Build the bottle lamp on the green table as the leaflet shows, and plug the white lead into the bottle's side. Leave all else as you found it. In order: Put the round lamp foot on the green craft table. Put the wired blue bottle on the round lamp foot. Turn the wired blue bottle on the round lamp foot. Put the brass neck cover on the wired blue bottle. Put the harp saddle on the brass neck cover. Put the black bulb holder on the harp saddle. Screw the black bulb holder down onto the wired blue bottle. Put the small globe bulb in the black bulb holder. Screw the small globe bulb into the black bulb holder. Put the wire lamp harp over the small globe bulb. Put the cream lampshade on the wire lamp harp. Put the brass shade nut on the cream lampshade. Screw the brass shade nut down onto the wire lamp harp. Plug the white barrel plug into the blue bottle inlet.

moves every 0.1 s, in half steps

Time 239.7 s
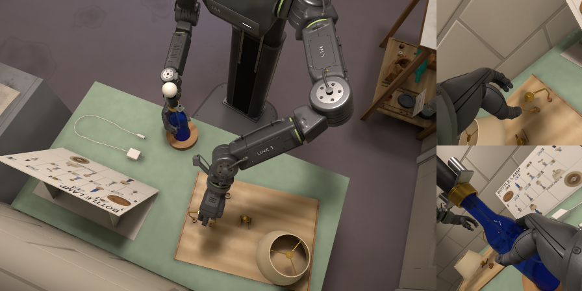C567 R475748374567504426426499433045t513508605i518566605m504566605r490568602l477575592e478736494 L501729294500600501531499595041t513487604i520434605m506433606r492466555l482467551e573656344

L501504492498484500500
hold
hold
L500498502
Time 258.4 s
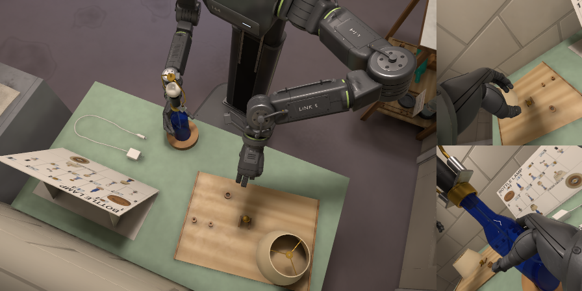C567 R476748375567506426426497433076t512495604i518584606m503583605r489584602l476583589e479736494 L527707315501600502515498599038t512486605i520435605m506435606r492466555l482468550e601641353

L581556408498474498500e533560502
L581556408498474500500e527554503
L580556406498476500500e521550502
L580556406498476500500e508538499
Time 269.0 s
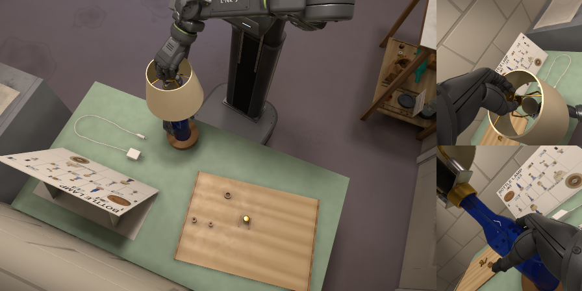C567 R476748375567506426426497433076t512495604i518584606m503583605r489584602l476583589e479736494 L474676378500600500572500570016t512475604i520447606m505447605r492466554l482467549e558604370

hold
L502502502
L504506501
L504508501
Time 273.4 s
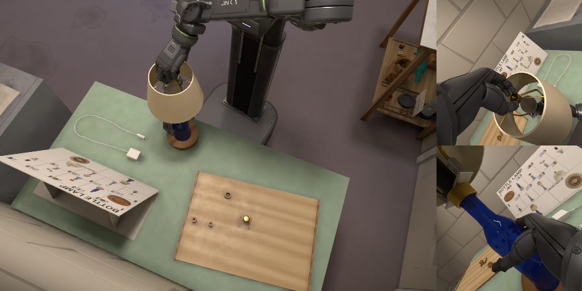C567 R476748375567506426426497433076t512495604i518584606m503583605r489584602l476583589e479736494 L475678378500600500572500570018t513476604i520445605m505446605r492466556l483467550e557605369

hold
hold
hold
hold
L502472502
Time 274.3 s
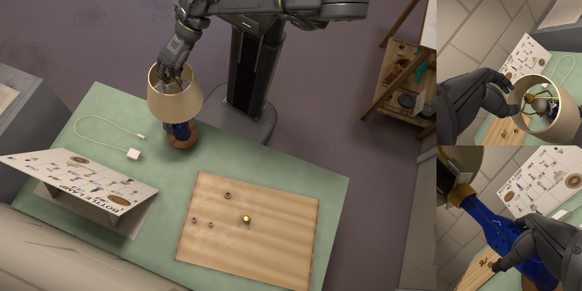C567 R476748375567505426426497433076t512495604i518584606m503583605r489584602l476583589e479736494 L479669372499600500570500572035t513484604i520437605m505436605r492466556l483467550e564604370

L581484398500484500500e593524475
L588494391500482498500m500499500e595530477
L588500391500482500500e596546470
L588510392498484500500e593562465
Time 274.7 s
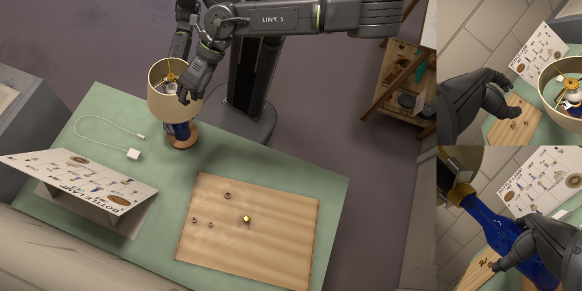C567 R476748375567506426426497433076t512495604i518584606m503583605r489584602l476583589e479736494 L493668354499600501562500578040t512487604i520435605m505434605r492466556l483467550e580609365

L588522392498484498500
L585540395498484498500
L579558400500482498500e566580470
L569578412500480498500e553582470
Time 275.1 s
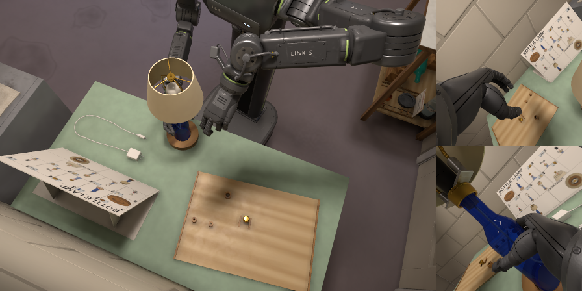C567 R476748375567506426426497433076t512495604i518584606m503583605r489584602l476583589e479736494 L506675337500600501555500584040t512487604i520435605m505434605r492466556l483467550e594620360

L563596421498476498500e541588468
L555608433498476500500e532582474
L548618440498476500500e526584475
L545622445498478500500e518582478
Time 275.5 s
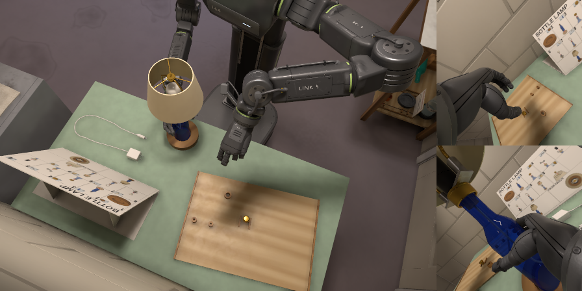C567 R476748375567506426426497433076t512495604i518584606m503583605r489584602l476583589e479736494 L516693325499600501543500590040t512487604i520435605m505434605r492466556l483467550e600634355

L543622447498480498500e515584481
L543622447498482498500e514578485
L543622447500482500500e510578488
L543624447500482500500
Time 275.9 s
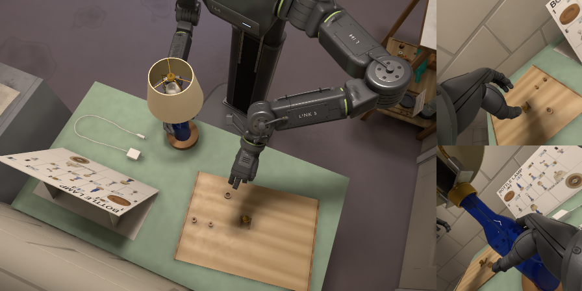C567 R476748375567506426426497433076t512495604i518584606m503583605r489584602l476583589e479736494 L523714315500600501533499594040t512487604i520435605m505434605r492466556l483467550e603648352

L543624447498482500500
L543624447498482500500
L541622448498482500500
L541622448498482500500
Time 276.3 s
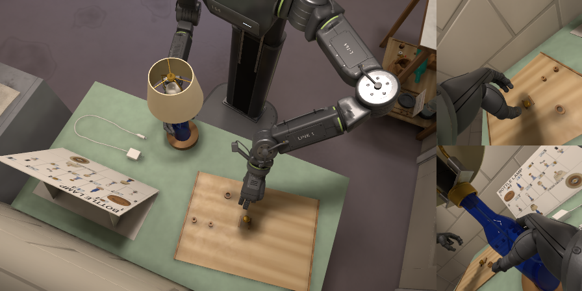C567 R477748375567506426426497433076t512495604i518584606m503583605r489584602l476583589e479736494 L530735306500600501523499597040t512487604i520435605m505434605r492466556l483467550e602657351

L541620448498482500500
L540616450498482500500
L536608453498484500500
L530586462498488500500
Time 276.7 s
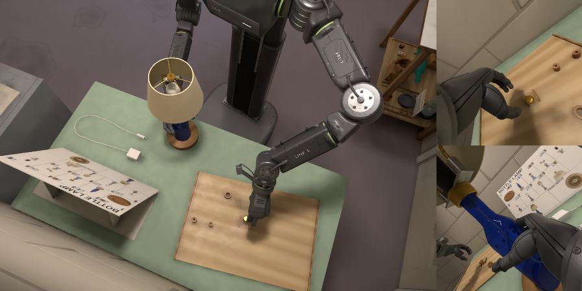C567 R477748374567506426426497433076t512495604i518584606m503583605r489584602l476583589e479736494 L537754297500600500514500599040t512487604i520435605m505434605r492466556l483467550e597666349

L522562474498490500500
L510534486
hold
hold
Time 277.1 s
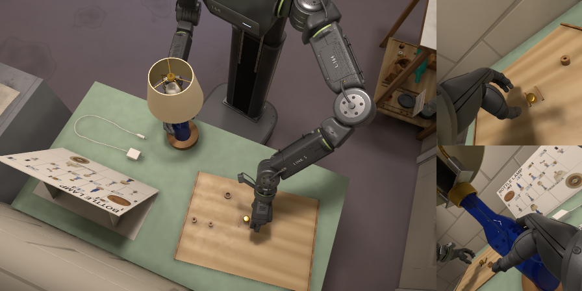C567 R477748375567506426426497433076t512495604i518584606m503583605r489584602l476583589e479736494 L539760294500600500510500599040t512487604i520435605m505434605r492466556l483467550e594671349

L498498500500500500500
hold
hold
hold
L489518504
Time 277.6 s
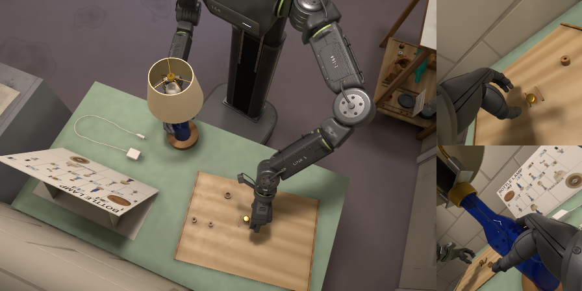C567 R477748374567506426426497433076t512495604i518584606m503583605r489584602l476583589e479736494 L539760294500600500510500599040t512487604i520435605m505434605r492466556l483467550e594671348

L479538506
L473554507
L473556507
L481550506
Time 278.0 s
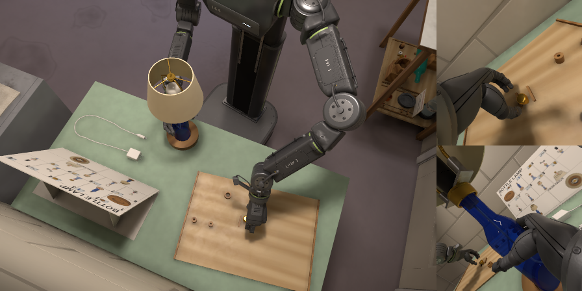C567 R476748374567506426426497433076t512495604i518584606m503583605r489584602l476583589e479736494 L535768295500600500510500599040t512487604i520435605m505434605r492466556l483467550e588676348

L489540504
L497524505
hold
hold
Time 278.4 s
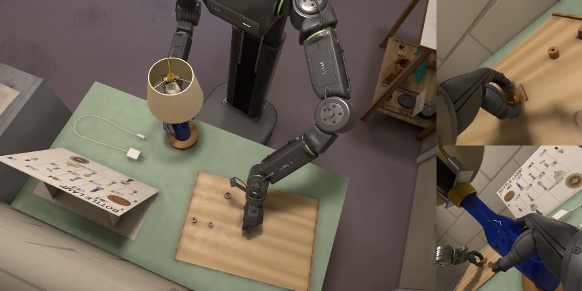C567 R476748375567506426426497433076t512495604i518584606m503583605r489584602l476583589e479736494 L534773295500600500510500599040t512487604i520435605m505434605r492466556l483467550e586679348

Lt500497500i500503500m500503500
Lt500495500i500505500m500505500
Lt500495500i500505500
Lt500496500i500505500m500505500
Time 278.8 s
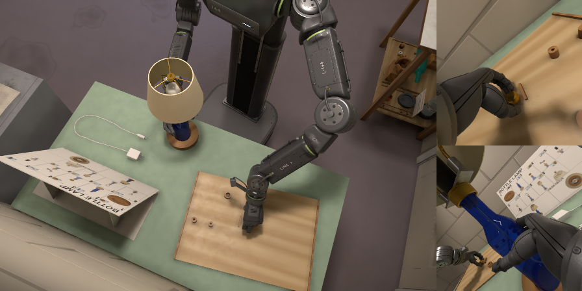C567 R476748375567506426426497433076t512495604i518584606m503583605r489584602l476583589e479736494 L534773295500600500510500599032t513483604i520439605m505438605r492466556l483467550e586680348

Lt500496500i500505500m500505500
Lt500496500i500505500m500505500
Lt500496500i500505500m500505500
Lt500496500i500505500m500505500
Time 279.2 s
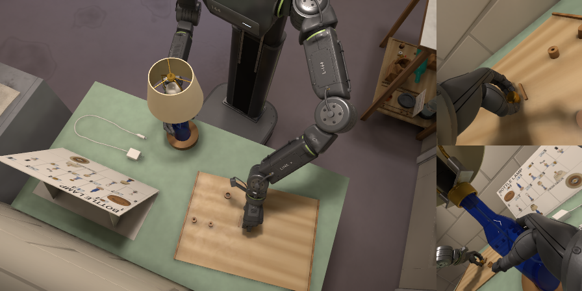C567 R476748375567506426426497433076t512495604i518584606m503583605r489584602l476583589e479736494 L534773295500600500510500599022t513479604i520445605m505444605r492466556l483467550e586680348

Lt500496500i500505500m500505500
Lt500501500i500500499m500505500
Lt500499500i500502500m500501500
Lt501491498i499504499m500502499r500500499
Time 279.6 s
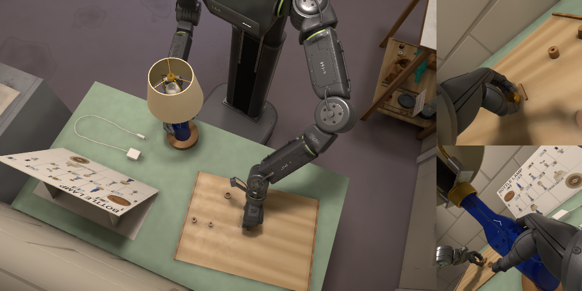C567 R476748375567506426426497433076t512495604i518584606m503583605r489584602l476583589e479736494 L534773295500600500510500599020t512480605i520446605m505448606r492466556l483467550e586679348

Lt501483495i499508498m500504497r500500497l500500498
Lt501485496i499507498
Li499508498m499506498l500500498
Lr500500498l500500498
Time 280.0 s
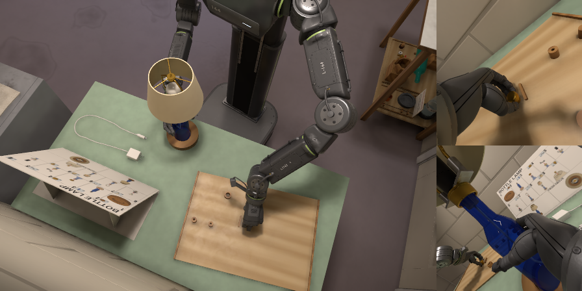C567 R476748375567506426426497433076t512495604i518584606m503583605r489584602l476583589e479736494 L534773295500600500510500599017t512477604i521447606m505448605r492466553l482467548e586680348

Lr500500498
Lr500500498l500500498
hold
Lt502487497r500500498l500499498
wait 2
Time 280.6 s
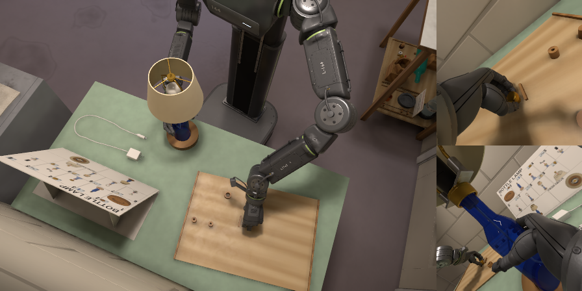C567 R476748375567506426426497433076t512495604i518584606m503583605r489584602l476583589e479736494 L534773295500600500510500599017t512477604i521447606m505449605r492466550l482466544e586679348

Li498509497r499499498l500499498
L498496502
R500500502e506494497 L498492502e493490497
Re515488493 L498484502e493482497
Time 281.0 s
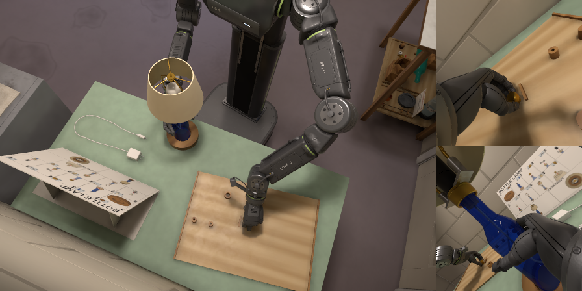C567 R477748374567506426426497433076t512495604i518584606m503583605r489584602l476583589e479736494 L534773295500600500510500599017t512477604i520447606m505449605r491465548l482465543e585679348

Re523480490 L500476502m501504498r500499499e496474499
Re528474487 L500470502e498470498
Re529468482 L500464502e498466500
Re529462480 L500458502e498460500
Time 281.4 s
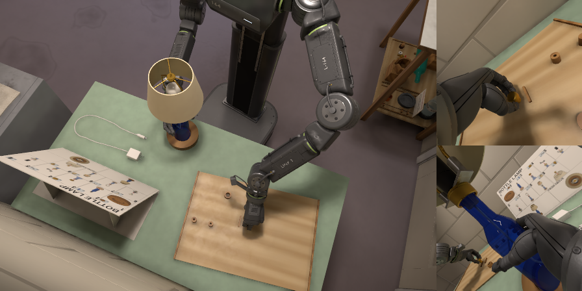C567 R477748374567505426426497433076t512495604i518584606m503583605r489584602l476583589e483732492 L534768295500600500510500599017t512477605i520447606m506449605r491465547l482465543e585674348

Re528458477 L498454502e498456500
Re528454473 L500450502e498452500
Re523450471 L500446502e498448500
Re519448470 L500442502e500446500
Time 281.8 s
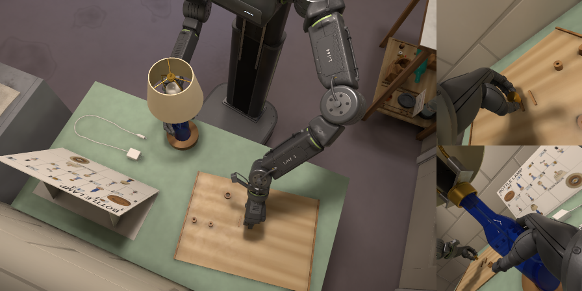C567 R477748374567505426426497433076t512495604i518584606m503583605r489584602l476583589e488725488 L534761295500600500510500599017t512477605i520447606m506449605r491465547l482465543e585667348

Re515448469 L499442504e500446500
Re512448467 L499442504e500446500
Re508448466 L498442502e500446500
Re504448465 L500442502e498446500
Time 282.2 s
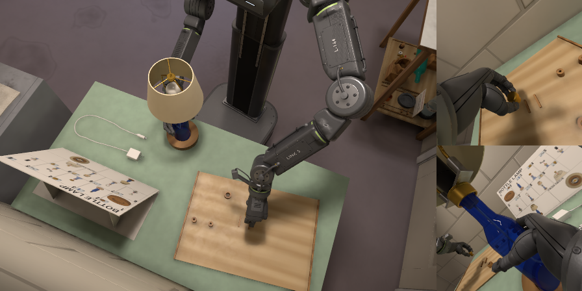C567 R477748374567505426426497433076t512495604i518584606m503583605r489584602l476583589e491716483 L534750295500600500510500599017t512477605i520447606m506449605r491465547l482465543e585657348

Re500446465 L500444502e498446500
Re497446464 L498448502e496448501
Re493448463 L499452504e494452499
Re492454467 L499458504e496458501
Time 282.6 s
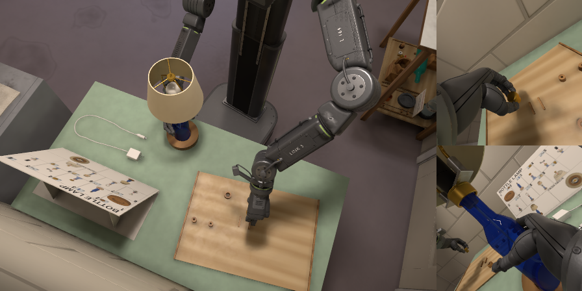C567 R476748374567505426426497433076t512495604i518584606m503583605r489584602l476583589e491707477 L534742295500600500510500599017t512477605i520447606m506449605r491465547l482465543e585649348

Re491462471 L501462504e498464500
Re492470477 L500468502e498472500
Re493476483 L500474502e498478500
L500482502e498484500
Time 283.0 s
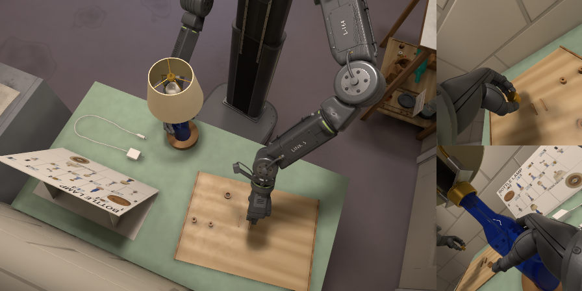C567 R477749375567505426426497433076t512495604i518584606m503583605r489584602l476583589e489701473 L534737295500600500510500599017t512477605i520447606m506449605r491465547l482465543e585643348

R500496502
hold
hold
hold
L500478502
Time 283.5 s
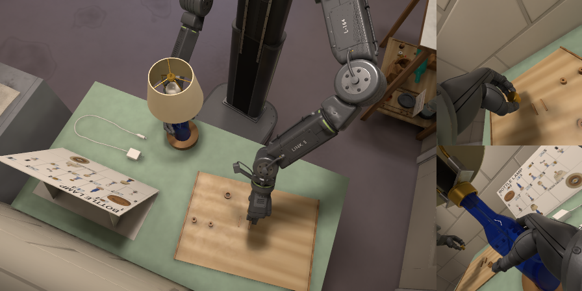C567 R477748374567506426426497433076t512495604i518584606m503583605r489584602l476583589e489700472 L534737295500600500510500599017t512477605i520447606m506449605r491465547l482465543e585642348

L502456500
L508426490500502500500
L516404479500504500500
L521384472500506500500e547434504
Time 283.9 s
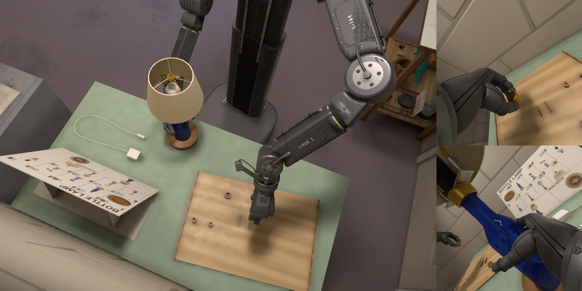C567 R477748374567506426426497433076t512495604i518584606m503583605r489584602l476583589e489700472 L535727293500600500511500599017t512477605i520447606m506449605r491465547l482465543e590637348

L523372471500508500500t503485496i498510497r500499500e550430507
L517366481500508500500t503483495i498511496m499505498e547432510
L508362490500508500500t503481494i498512496m499506498e547440514
L500360500500508500500e542446517
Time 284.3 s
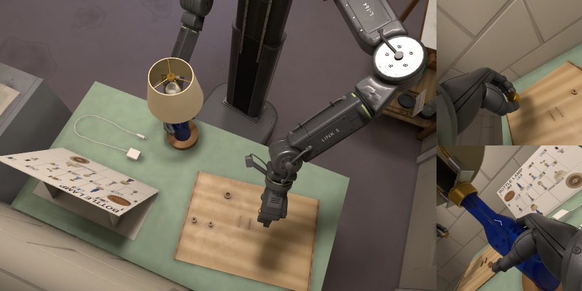C567 R477748374567506426426497433076t512495604i518584606m503583605r489584602l476583589e489700472 L539706289500600500515500599016t513477604i520447606m505449605r492464547l482465543e598626349

L495360507500508500500e538448518
L491360516500508500500e531452517
L486362525500508500500e525454516
L473372542502508500500
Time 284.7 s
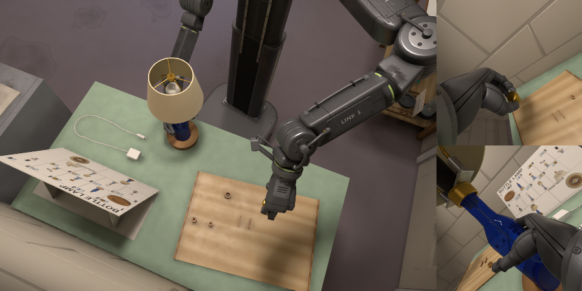C567 R477748374567506426426497433076t512495604i518584606m503583605r489584602l476583589e489700472 L538683290500600499520501598016t513477604i521447606m505449605r492464547l482465543e604617352

L458386560502508500500
L444410581502510500500
L430436596500510500500
L422462608500512500500
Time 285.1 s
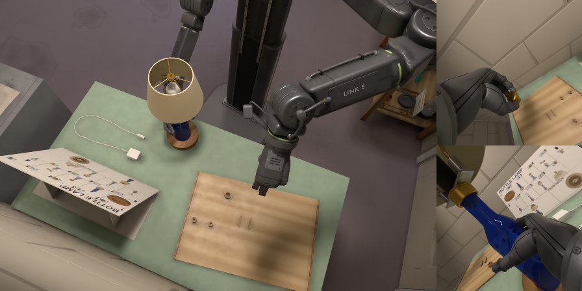C567 R477748374567506426426497433076t512495604i518584606m503583605r489584602l476583589e489700472 L530667302500600500525500597016t513477604i521447606m505449605r492464547l482465543e605612354

L419482614500510500500e459478485
L418492617500510500500e450474483
L418498617500508500500
L416500617502508500500e423468479
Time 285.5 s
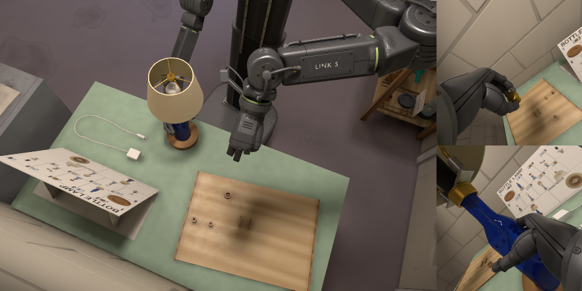C567 R477748374567506426426497433076t512495604i518584606m503583605r489584602l476583589e489700472 L516664320500600499530501595016t513477604i521447606m505449605r492464547l482465543e598609351

L416500619502508500500e414454483
L416498619502508500500e401442490
L418498619500508500500e390430500
L420498616500508500500e382428509
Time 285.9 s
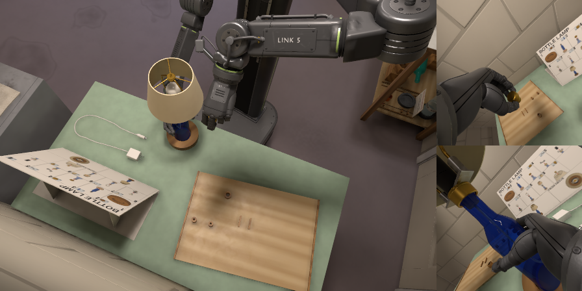C567 R477748374567506426426497433076t512495604i518584606m503583605r489584602l476583589e489700472 L502665339500600500535500594016t513477604i521447606m505449605r492464547l482465543e583600349

L420500616500508500500t502482494i497513495e374424521
L420498616502508500500e368426534
L420498616502508500500e368436544
L420498616502508500500e370442556
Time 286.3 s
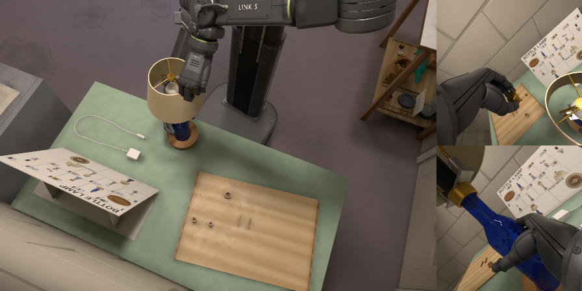C567 R477748374567506426426497433076t512495604i518584606m503583605r489584602l476583589e489700472 L489664358500600500539500592016t513477604i520447606m505449605r492464547l482465543e561588354

L423500614500508500500e375454563
L431506602500508500500e390472557
L442514586e408494543
L463526555e435510522
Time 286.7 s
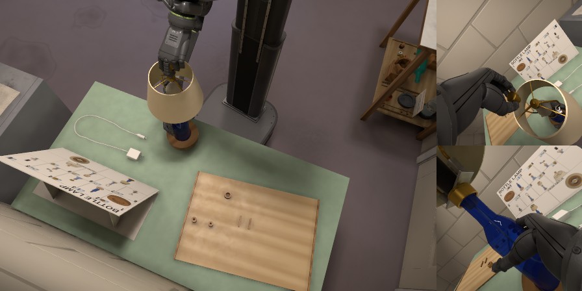C567 R476748375567505426426497433076t512495604i518584606m503583605r489584602l476583589e489700472 L476665375501600499542500591016t513477604i520447606m505449605r492464547l482465543e542582363

L483532530
L496526511500502502500t501482495
hold
hold
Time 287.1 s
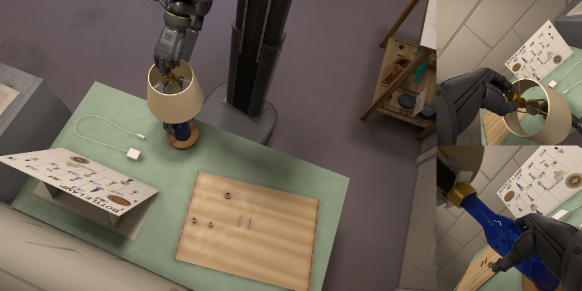C567 R476748374567506426426497433076t512495604i518584606m503583605r489584602l476583589e489700472 L474670378500600500543500590016t512477604i520448606m505449605r492464547l482465543e536584364

hold
hold
hold
R500500502 L502500500t502487497i499509497m500503499
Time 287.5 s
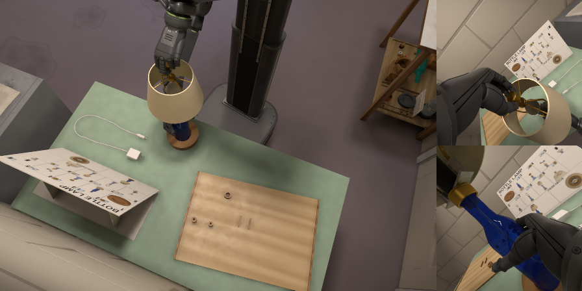C567 R476748375567506426426497433076t512495604i518584606m503583605r489584602l476583589e489700472 L474670378500600500543500590016t511477605i520448605m505449605r492464547l482465543e536584364

L504504497498500502500
L504506497495500505500
L506508499495500507500
L504510499495500505500
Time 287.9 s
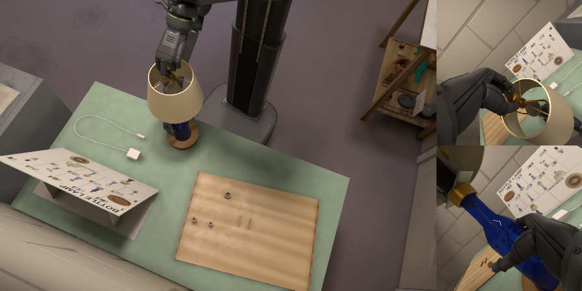C567 R476748375567506426426497433076t512495604i518584606m503583605r489584602l476583589e489700472 L474671377497600498543503590017t511478605i521448605m505449605r492464547l482465543e536585364

L504512501
L502512502t503486496i498510496
L502512502
L502512500m500504498
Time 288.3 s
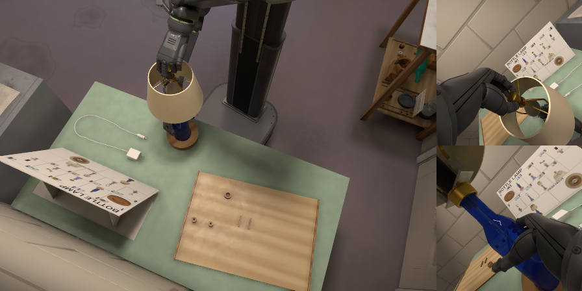C567 R476748375567506426426497433076t512495604i518584606m503583605r489584602l476583589e489700472 L474674377497600497543504590016t512477605i520448605m505449605r492464547l482465543e535586363

L502512500t503485496
L500508502
L502498502t503484495i498511496m500505498
L500498502t503482495i497512496m500506498
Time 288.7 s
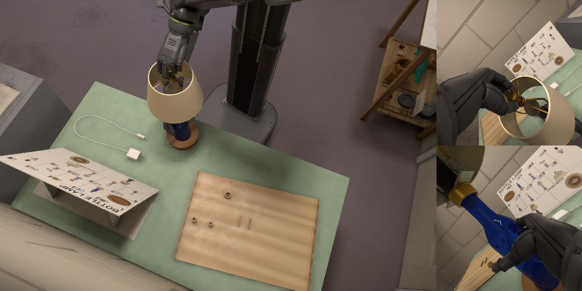C567 R476748375567506426426497433076t512495604i518584606m503583605r489584602l476583589e489700472 L475674377497600497543504590016t512477604i521448605m505449605r492464547l482465543e535587363

hold
hold
hold
hold
Rt500501500l500501500 L502500502498506500500
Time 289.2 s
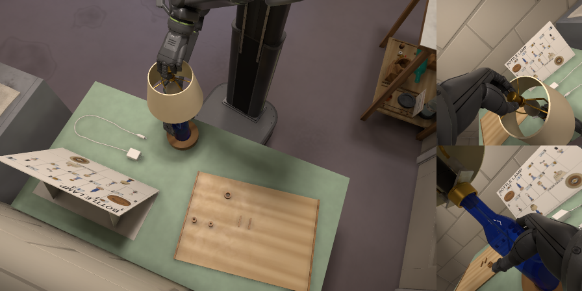C567 R476748375567506426426497433076t512495604i518584606m503583605r489584602l476583589e489700472 L474674377497600497543504590016t512477605i519447605m505449605r492464547l482465543e535587363

R500500502500500498500i500498500m500499500r500499500 L502500502498532500500t503487497i499510497m501503499e527508479
R499500504501498496500t500503500m500497500r500498500l500497501 L502500500500566500500e561522456
R497500505501498494500t500506500i500496500m500495500r500496500l500497501e483502505 L502500500500602500500
R499500504501498494500i500496500m500495500r500496500l500499501e481502508 L504500499500626500500t502485496i498511496m500504498
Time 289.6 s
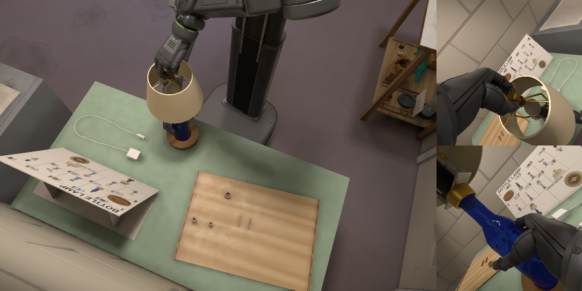C567 R476749375568504427426499432068t513499604i518581606m503580605r489581602l477580589e488700472 L474674377496600498574504567017t513477605i520447606m506449605r492464547l482465543e543589358

Rt500505500i500496500m500495500r500496500l500497501 L506500501500640500500t502483495i498512496m499505498
R500500502t500505500i500496500m500495500r500496500l500492502 L504502501500640500500t502482494i498513495m499506497
Rt500506500i500496500m500495500r500496500l500489502 L502500502500612502500t501482494
Rt500505500i500496500m500495500r500496500l500491501 L500500500501578504500m500505498
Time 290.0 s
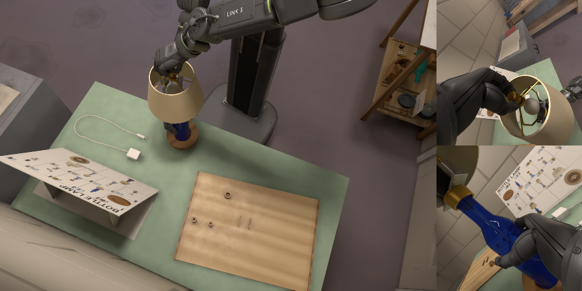C567 R476749375568503427427500432057t513505604i518575606m503574605r490576602l476573591e486700473 L475674377497600501600503500016t513477604i520447605m505449605r492464547l482465543e554585356

Rt500501500i500496500m500495500r500495500l500498501 L498500500501550504500
Ri500496500m500495500r500495500 L498498500501538504500
Ri500496500m500495500r500495500 L498498500500534502500e466468535
Ri500496500m500495500r500495500 L500498502500534500500e475484521
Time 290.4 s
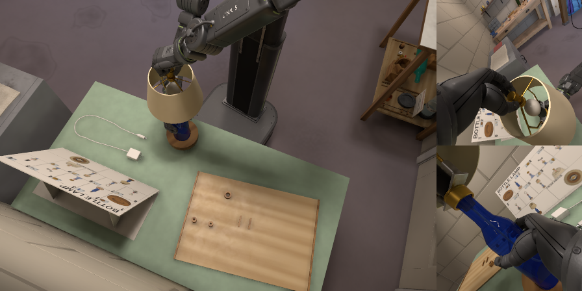C567 R476749375568503427427500432053t513504604i518571606m503569605r490571602l476573592e486700473 L474674377495600502597506477016t513477604i520447605m505449605r492464547l482465543e550579362

Rt500501500i500496500m501500500r500495500 L504500501500534498500
Ri500496500m500501500r500501500 L506500501499534496500
Ri500495500r500501500 L504500499500550498500
Rt500505501i500499500m500499500r500499500 L500500500498584500500e481534483
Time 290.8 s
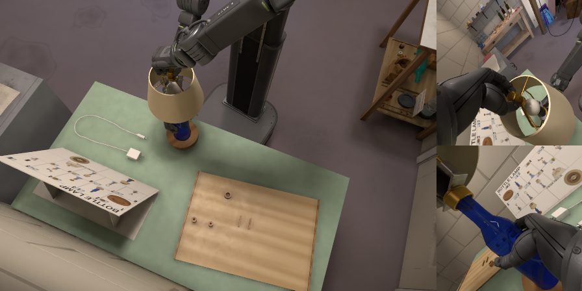C567 R476749375568503427427500432053t513503604i518568606m503569605r490570602l476572592e486700473 L474674377497600503589504454016t513477604i520447605m505449605r492464547l482465543e548579362

Rt500512500i500496499m500497499r500499500 L498500500500618500500e477566465
Rt501519499i499492499m500495499r500498500 L500500500500638500500e473600450
Rt501521499i499490499m500495499r500497499 L503500495498636498500e467616451
Rt501518499m500495499l501498500 L505500493498624498500e456606469
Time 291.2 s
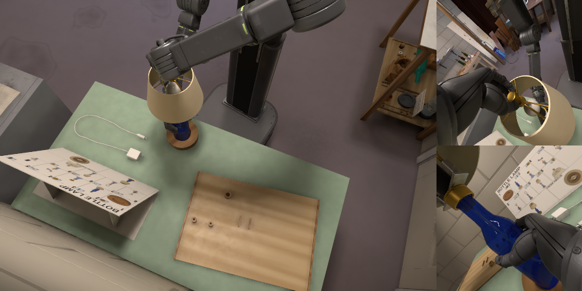C567 R476749375568503427427500432048t513507604i518567605m503568605r489570602l476573592e486700473 L474674377500600504534504406016t513477604i520447605m505449605r492464547l482465543e544592356

L503500495498598498500t500490498i499507498m500503499e455586486
Rt500517499m500494499 L502500500500560500500t500499500i500501500m500501500
Rr500497500l500497501 L500500502500530500500t500501500i500499500m500499500
Lt500501500i500498500m500498500
